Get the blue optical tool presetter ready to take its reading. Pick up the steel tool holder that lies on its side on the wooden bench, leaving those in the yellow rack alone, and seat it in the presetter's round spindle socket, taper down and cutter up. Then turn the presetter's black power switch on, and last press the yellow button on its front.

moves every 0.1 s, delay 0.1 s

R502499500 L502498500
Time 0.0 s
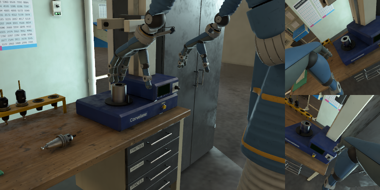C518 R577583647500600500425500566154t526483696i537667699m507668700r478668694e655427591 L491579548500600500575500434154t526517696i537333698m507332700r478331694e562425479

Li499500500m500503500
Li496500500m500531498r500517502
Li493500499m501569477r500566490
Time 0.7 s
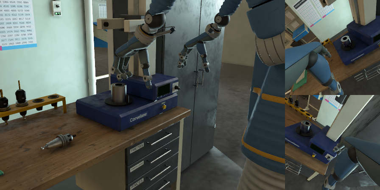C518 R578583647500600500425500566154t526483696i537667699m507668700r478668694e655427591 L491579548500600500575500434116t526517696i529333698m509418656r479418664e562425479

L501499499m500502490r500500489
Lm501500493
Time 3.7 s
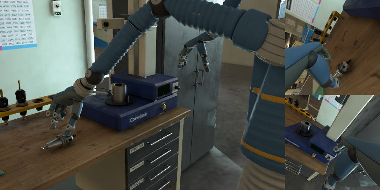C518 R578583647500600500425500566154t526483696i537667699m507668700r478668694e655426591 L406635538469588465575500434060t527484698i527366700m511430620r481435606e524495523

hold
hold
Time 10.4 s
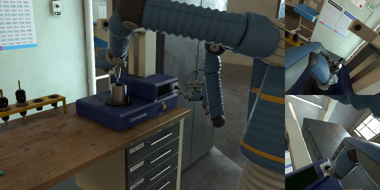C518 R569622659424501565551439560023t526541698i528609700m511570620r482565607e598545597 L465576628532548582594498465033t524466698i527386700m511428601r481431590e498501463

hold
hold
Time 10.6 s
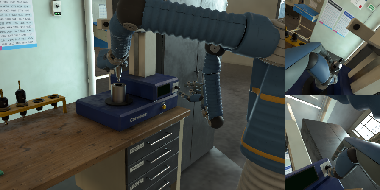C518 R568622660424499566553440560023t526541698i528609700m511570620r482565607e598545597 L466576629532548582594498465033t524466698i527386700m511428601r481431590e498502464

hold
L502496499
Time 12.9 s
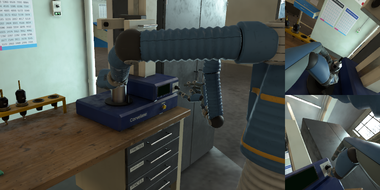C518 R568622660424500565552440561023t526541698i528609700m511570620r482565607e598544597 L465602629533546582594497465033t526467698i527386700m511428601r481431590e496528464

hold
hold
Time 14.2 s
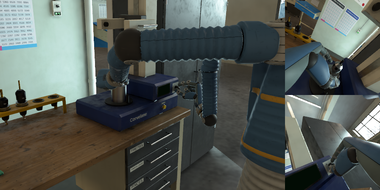C518 R561622666425500566553440560005t527554698i529598700m511570619r482565607e598544599 L464601625532546583594498466062t526486698i526364699m511431613r481435600e496528461

Rt500505500i500496500 L492486446i500496500m500499505r500500505
Rt500500499i501495500 L494485444m500500503
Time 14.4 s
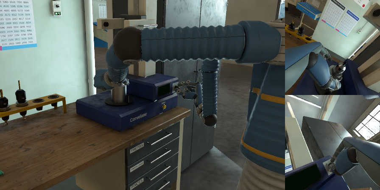C518 R561622666425500566552440560002t527556698i529596700m511570619r482565607e598544599 L463600619531546583594498466072t526492698i526358700m511430616r481436604e496526454

Rt500499499i501495500 L499484447
Rt500499500i501495500 L503486453r500500501
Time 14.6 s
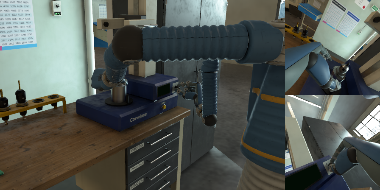C518 R561622665424500566552440560000t527556698i530593700m511570619r482565607e598544599 L461597607531546583594498466074t526494698i526357700m511430619r481435606e496525445

Ri499500500 L505487465
Rt501509498i501493498m500500498r500500498 L505491477
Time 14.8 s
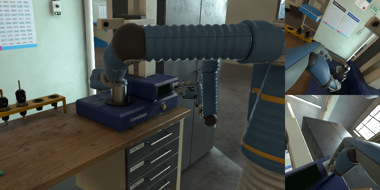C518 R561622666425500566553440560000t527555698i530591700m511570619r482565607e599544599 L461595600531546583594498466074t526494698i526357700m511430619r481436606e497523437

Rt502518494i503485494m500499495r500500495 L504494489
R502499501t502523492i504478492m500499495 L503497496
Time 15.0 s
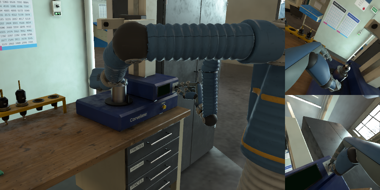C518 R561622666424500566552440560000t527556698i530591700m511570619r482565606e599544599 L462593596531546583594498466074t526494698i526357700m511430619r481436607e498521432

Rm500500495r500500495
Rt502522493i503479492m500500495r500500495
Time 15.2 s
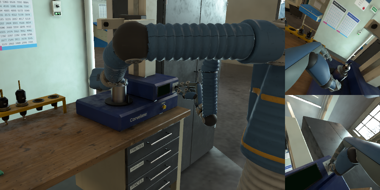C518 R561622666424500566552440560000t527558697i531590700m511569615r482565602e599544599 L462593595532546583594497465074t526494698i526357700m511430619r481436607e498521431

R502498500m500500495
Rm500500495r500501496 L502497500
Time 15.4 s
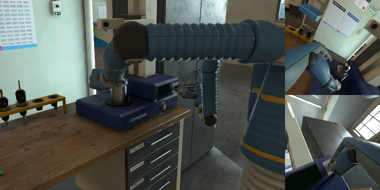C518 R561622666424500565552440560000t527558697i530589700m511570611r482565598e598544600 L462593595532546583594497465074t526494698i526357700m511430619r481436607e498521431

Rm500500495r500501496
Rm500500495r500501496
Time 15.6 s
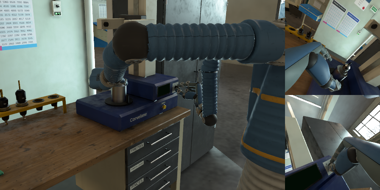C518 R561622666424500566552440560000t527558698i530589700m511570608r482566596e598544599 L462593595532546583594497465074t526494698i526357700m511430619r481436607e498521431

R503498500m500500495r500501496
R504497500 L501497501
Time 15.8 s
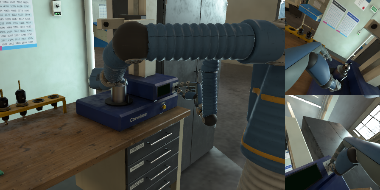C518 R561622666424500566552440560000t527558698i530589700m511570605r482566594e598544599 L462593595532546583594497465074t526494698i526357700m511430619r481436607e498521431

Rm500502497r500502498
hold
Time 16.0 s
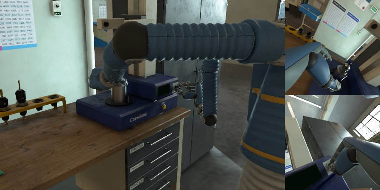C518 R561622666424500565552440560000t527558698i530589700m511570603r482567592e598544600 L462593595532546583594497465074t526494698i526357700m511430619r481436607e498521431

Rr499502499
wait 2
R504498500495500505500
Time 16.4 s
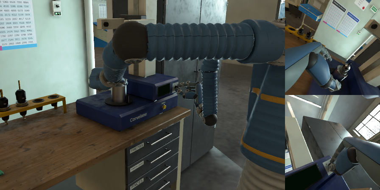C518 R561622666424500565552440560000t527558698i530589700m511572601r481569590e598544600 L462593595532546583594497465074t526494698i526357700m511430619r481436607e498521431

R504498500488500510500
R504497500481500517500
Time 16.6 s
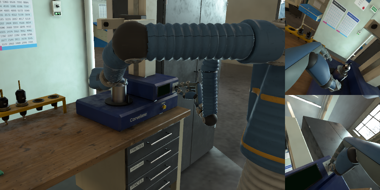C518 R561622666424500565553441561000t527558698i530589700m511572601r481569590e598544600 L462593595532546583594497465074t526494698i526357700m511430619r481436607e498521431

R504497500476500521500
R504498500472501525500
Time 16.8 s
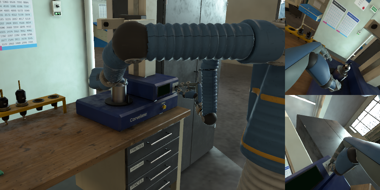C518 R561622666424500565557451566000t526558698i530589699m511572601r481569590e599540602 L462593595532546583594497465074t526494698i526357700m511430619r481436607e498521431

R504498500468500528500
R504498500465500530500
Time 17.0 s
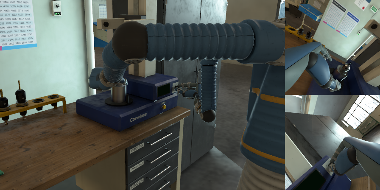C518 R561622666424500565562470572000t525558698i530589699m511572601r481569590e599535605 L462593595532546583594497465074t526494698i526357700m511430619r481436607e498521431

R504498500464500531500
R504498500463500532500e524451542
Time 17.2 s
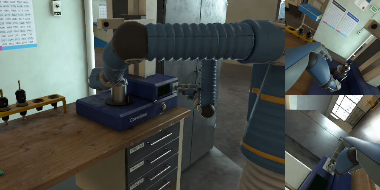C518 R561622666425499566566495575000t525558698i530589699m511572601r481569590e601528611 L462593595532546583594497465074t526494698i526357700m511430619r481436607e498521431

R503498500463499532500
R503498500464499531500 L502498500
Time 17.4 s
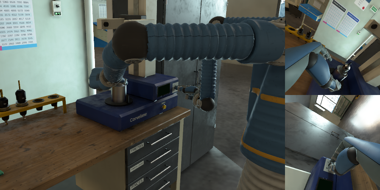C518 R561622666425499566565516574000t525558698i530589699m511572601r481569590e605520618 L462593595532546583594497465074t526494698i526357700m511430619r481436607e498521431

R503497500465499530500
R503497499467499528500
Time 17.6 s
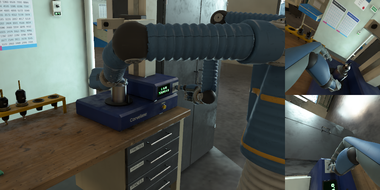C518 R561622666425499566557549565000t525558698i530589700m511572601r481569590e610513625 L462593595532546583594497465074t526494698i526357700m511430619r481436607e498521431

R503497499470498525500t505522492
R503497499475498522500
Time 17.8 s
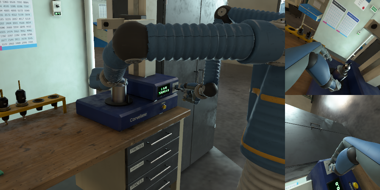C518 R561622666426500567548570553000t524558697i530589700m511572601r481569590e617507634 L462593595532546583594497465074t526494698i526357700m511430619r481436607e498521431

R503497499480498518500e535489531
R503497499487499511500
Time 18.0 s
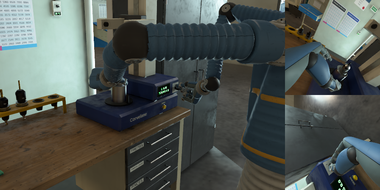C518 R561622666425500566537583541000t525559697i530590700m511572601r481569590e625503642 L462593595532546583594497465074t526494698i526357700m511430619r481436607e498521431

hold
R502497498
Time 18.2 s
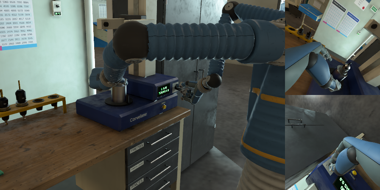C518 R561622666425500566531589534000t525559697i530590700m511572601r481569590e630502646 L462593595532546583594497465074t526494698i526357700m511430619r481436607e498521430

R502497498500499501500t507521493
hold
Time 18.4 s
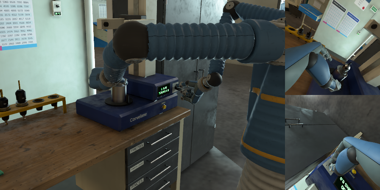C518 R561622666425501566529590531000t524559697i530590700m511572601r481569590e631501646 L462593595532546583594497465074t526494698i526357700m511430619r481436607e498521430

hold
hold
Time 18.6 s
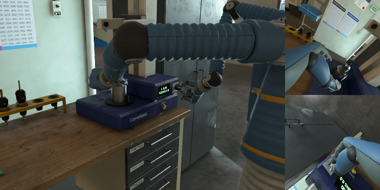C518 R561622666425501566528590532000t524559697i530590700m511572601r481569590e631501646 L462593595532546583594497465074t526494698i526357700m511430619r481436607e498521430

R503498498t504511497i502489497
R504498497t501500500i500499500
R507498494t500498500i500501500
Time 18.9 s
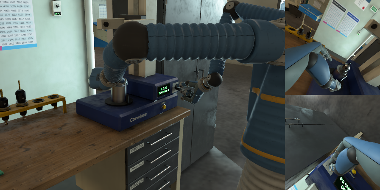C518 R561622666425500566528590532000t524559697i530590700m511572601r481569590e631501646 L462593595532546583594497465074t526494698i526357700m511430619r481436607e498521430

R510499490500499499500t500497500i499502499
R513502481502498496500t500496500i499502499
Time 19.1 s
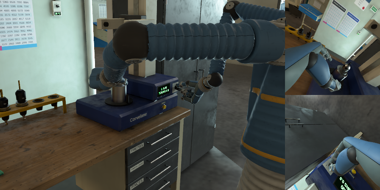C518 R562622666425500566528591532000t524558697i530593701m511572601r481569590e631501646 L462593595532546583594497465074t526494698i526357700m511430619r481436607e498521430

R513505473503495492500t501492500i499507499m500500503r500498504
R510508468505493487500t502492501i499511500m500495507r501497509
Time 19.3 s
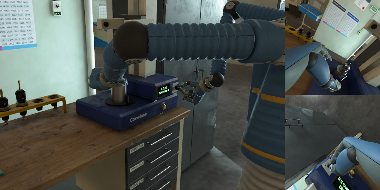C518 R564622663424501565529590532002t524555697i530594700m511572601r481569590e631501646 L462593595532546583594497465074t526494698i526357700m511430619r481436607e498521430

R505510468506491484500i499508500m500500508r501496511
R498511471507491482500t501497500m500500506r501498510
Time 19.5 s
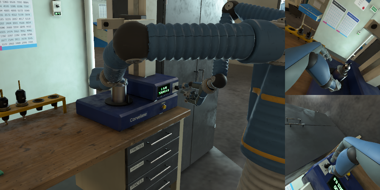C518 R565623658422505562533587536009t525550697i529600699m511570605r481567595e628502643 L462593595532546583594497465074t526494698i526357700m511430619r481436607e498521431

R493513472507491481500m499503508r500499506
R490513474507491481500r500500504
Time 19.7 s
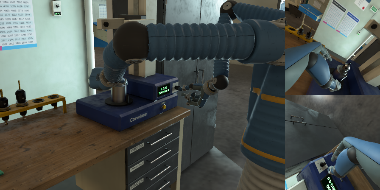C518 R565626652419510558540582541013t526548698i529604700m511570609r482565602e623501639 L462593595532546583594497465074t526494698i526357700m511430619r481436607e498521431

R488513474507490481500m500502505
R485512476507490481500m500500503
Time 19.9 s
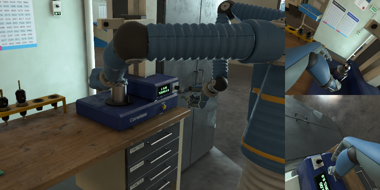C518 R564629648418517554546575547014t526547698i529604700m511571615r482565605e619502634 L462593595532546583594497465074t526494698i526357700m511430619r481436607e498521431

R483513478507490481500
R480513480507490481500m500499502e476501465
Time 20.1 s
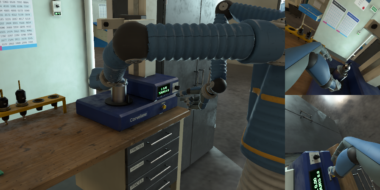C518 R561631643417524550551567553015t526547697i529604700m511572616r482565606e614502629 L462593595532546583594497465074t526494698i526357700m511430619r481436607e498521431

R478513481507490481500m500499502
R476513483507490481500m500499502
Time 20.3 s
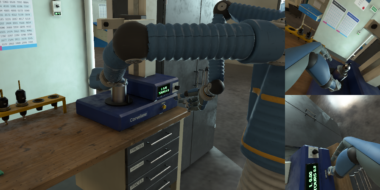C518 R558634640417531546555559559014t526547697i529604700m511571617r482565606e611502623 L462593595532546583594497465074t526494698i526357700m511430619r481436607e498521431

R475512486506490481500e487507480
R473512490506490481500e494515495
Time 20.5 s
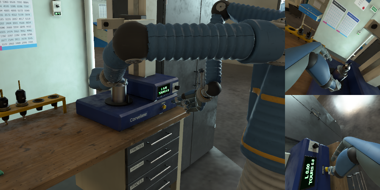C518 R555636637418536543557552564014t526547697i529604700m511570619r482565606e607502617 L462593595532546583594497465074t526494698i526357700m511430619r481436607e498521431

R472510495506491482500e499518505
R473509500505492484500e501521509
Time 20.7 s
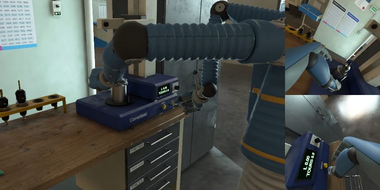C518 R549640634421546540559541570014t526547697i529604700m511570619r482565606e605503615 L462593595532546583594497465074t526494698i526357700m511430619r481436607e498521431

R476506505504493488500e500516505
R480503509503495492500e500510503
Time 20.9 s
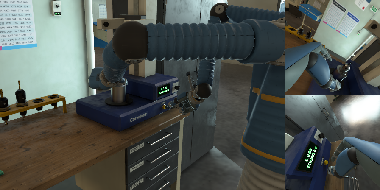C518 R546642634423551538559534573014t526547697i529604700m511570619r482565606e605506616 L462593595532546583594497465074t526494698i526357700m511430619r481436607e498521431

R485500511502496496500e500507502
R490499510
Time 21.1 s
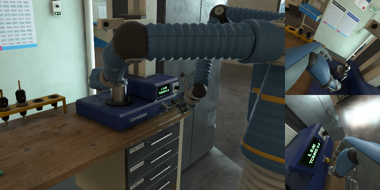C518 R541643635426557537559527576014t526547697i529604700m511570619r482565606e605507616 L462593595532546583594497465074t526494698i526357700m511430619r481436607e498521431

R494498508
R497499504
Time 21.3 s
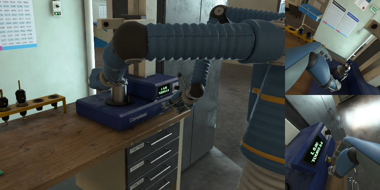C518 R538644637427558536558525578014t526547697i529603700m511570619r482565606e605508617 L462593595532546583594497465074t526494698i526357700m511430619r481436607e498521431

hold
Ri500500501
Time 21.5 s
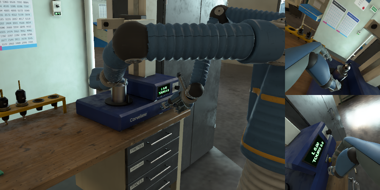C518 R538644637427558536558525578013t526547697i528603699m511570619r482565606e606508617 L462593595532546583594497465074t526494698i526357700m511430619r481436607e498521431

hold
hold
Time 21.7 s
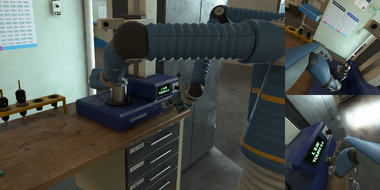C518 R538644637427558536558525578013t526547697i528603700m511570619r482565606e606508617 L462593595532546583594497465074t526494698i526357700m511430619r481436607e498521431

hold
R503498498
R508497494
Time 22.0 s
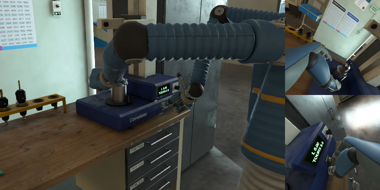C518 R538644637427558536558525578013t526547697i528602700m511570619r482565606e606508617 L462593595532546583594497465074t526494698i526357700m511430619r481436607e498521431

R518495486
R527492478i499501500
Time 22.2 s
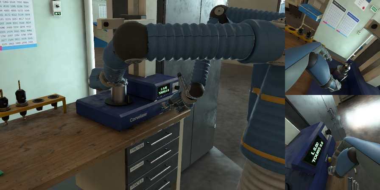C518 R539644636427558536558525578013t526547697i528603700m511570619r482565606e606508617 L462593595532546583594497465074t526494698i526357700m511430619r481436607e498521431

R536485469i499500500
R540479465
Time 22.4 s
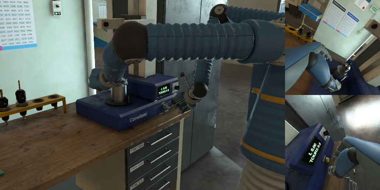C518 R543642633427558536558525578014t526547697i528603700m511570619r482565606e606507617 L462593595532546583594497465074t526494698i526357700m511430619r481436607e498521431

R538473467
R533473472
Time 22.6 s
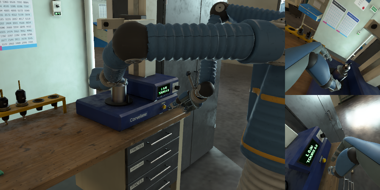C518 R550639627426557535557525578014t526547697i528603700m511570619r482565606e605504615 L462593595532546583594497465074t526494698i526357700m511430619r481436607e498521431

R523477480
R515483487
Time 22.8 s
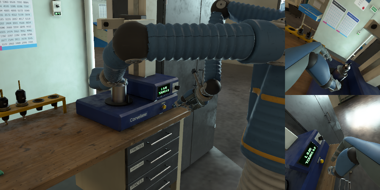C518 R555634622426557536557525578014t526547697i528603700m511570619r482565606e606500614 L462593595532546583594497465074t526494698i526357700m511430619r481436607e498521431

R508490494
hold
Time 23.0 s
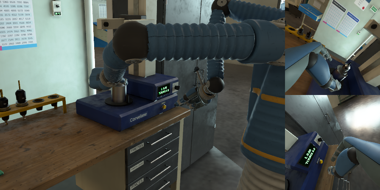C518 R557632620426558536557525578014t526547697i528603700m511570619r482565606e606498614 L462593595532546583594497465074t526494698i526357700m511430619r481436607e498521431

R502498499
hold
hold
